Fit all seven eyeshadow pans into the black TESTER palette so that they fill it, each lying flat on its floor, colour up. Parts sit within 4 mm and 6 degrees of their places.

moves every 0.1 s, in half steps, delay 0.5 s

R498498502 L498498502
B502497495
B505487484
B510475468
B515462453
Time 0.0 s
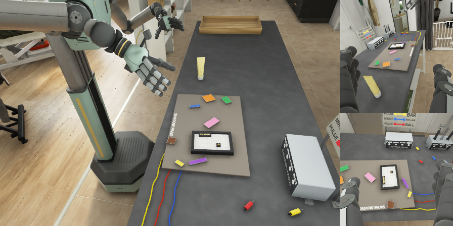C541 R491592402580555478482487403126t500425645i523574647m500574647r477574647e360535407 L491612554521510403406529483126t500576645i523426647m500426647r477426647e413636651

R499508482 B518453442
B520446434
B521444430
B520445431
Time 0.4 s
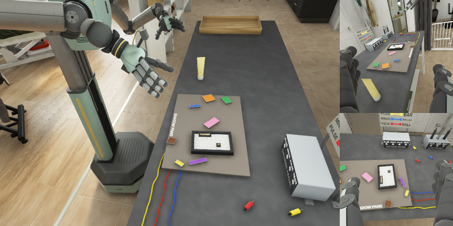C541 R487591397580555475479486403126t500425645i523574647m500574647r477574647e358535405 L492612549518509402405528486126t500576645i523426647m500426647r477426647e416636648

B518449435
B516455442
B513466455
B510476468
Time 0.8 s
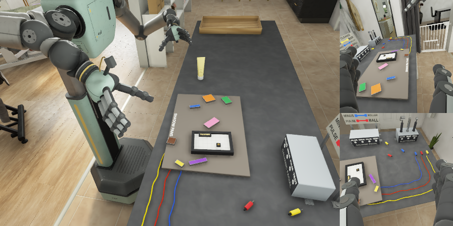C541 R467592356573556461462487409126t500425645i523574647m500574647r477574647e342535391 L499612504499510400404528503126t500576645i523426647m500426647r477426647e440636620

B505489485
hold
hold
hold
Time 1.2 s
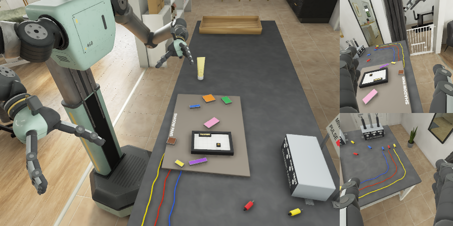C541 R436592321565555448445487417126t500425645i523574647m500574647r477574647e320534378 L495612460481510402407529521126t500576645i523426647m500426647r477426647e460636584

hold
hold
hold
hold
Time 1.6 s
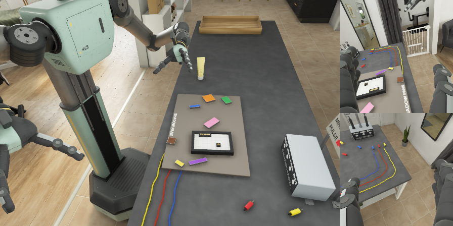C541 R429592315563555446442487419126t500425645i523574647m500574647r477574647e312534375 L494612452477510403407528525126t500576645i523426647m500426647r477426647e465636573

hold
hold
Lt500498500i500497499m500503500r500503500
Lt500502498i500485492m500504500r500504500
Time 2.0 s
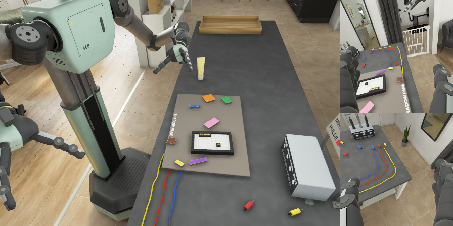C541 R429592314563555446442487420126t500425645i523574647m500574647r477574647e313535375 L494612452477510403407528525126t500576645i523426647m500426647r477426647e465636573

Lt500488504i500483491m500518505r500518505
Lt500481506i500483490m500518504r500518504
Lt500480506i500484489m500518504r500518504
Lt500484504i500487490m500518502r500519502
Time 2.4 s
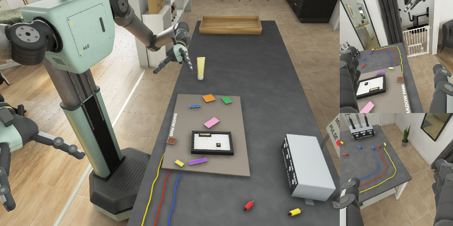C541 R429592315563555446442487420126t500425645i523574647m500574647r477574647e313535375 L494612452477510403407528525126t500576645i523426647m500426647r477426647e465636572

Lt500489502i500490492m500515501r500519501
Lt500492501m500512500r500519500
Lt500493500m500508499r500518499
Lt500494500m500506499r500518498
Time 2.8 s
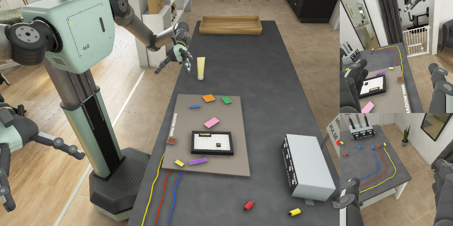C541 R429592314563555446442487420126t500425645i523574647m500574647r477574647e313535375 L494612452477510403407528525104t500565648i523408637m500442650r477442650e465636572

Lt500494499m500506498r500518497
Lt500494499m500506498r500518496
Lt500493498m500505498r500517495
Lt500492498m500505498r500517494
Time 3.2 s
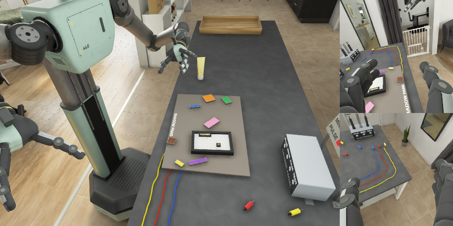C541 R429592315563555446442487420126t500425645i523574647m500574647r477574647e313535375 L494612452477510403407528525073t500551651i523397628m500460651r477466651e465636572

Lt500491498m500505498r500516493
L496498504t500490497m500504498r500516492
Lt500489496r500515491
Lr500514490
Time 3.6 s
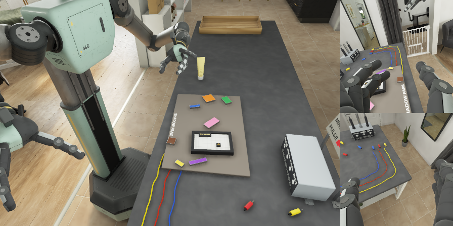C541 R429592315563555446442487420126t500425645i523574647m500574647r477574647e313535375 L494612452477510403407528525060t500545651i523396628m500467649r477485648e465636572

Lr500511491
Lr500508492
L502500506502498500500r500505493
L509504510504494502500r500504494
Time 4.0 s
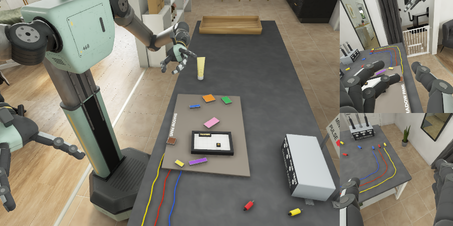C541 R429592315563555446442487420126t500425645i523574647m500574647r477574647e313535375 L494612452477510403407528525045t500535648i523396628m500472647r477504640e465636573

L519514519508490504500r500503494
L534524528512482503500r500502494
L546532538516476505500r500502495
L550540543521472509500r500501495
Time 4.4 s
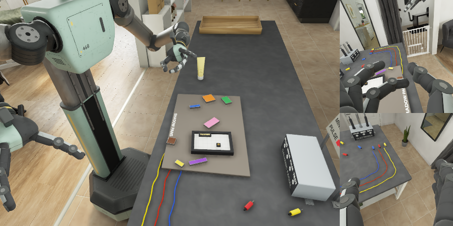C541 R429592315563555446442487420126t500425645i523574647m500574647r477574647e313535375 L494612452477510403407528525038t500528645i523396628m500473647r477517629e465636573

L555542545523470511500r500501495
L559542547523470511500r500501495
L557542545521472511500r500501495
L559542545521472513500r500501495
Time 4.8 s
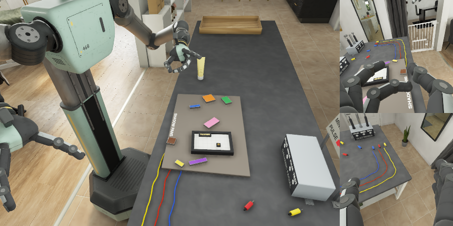C541 R429592315563555446442487420126t500425645i523574647m500574647r477574647e313535375 L500616456487517402405525517038t500528645i523396628m500473647r477521622e464635576

L556542543521472513500r500501495
L559542545521472515500r500500495
L554540543519474515500r500500495
L552540539517476515500r500500495
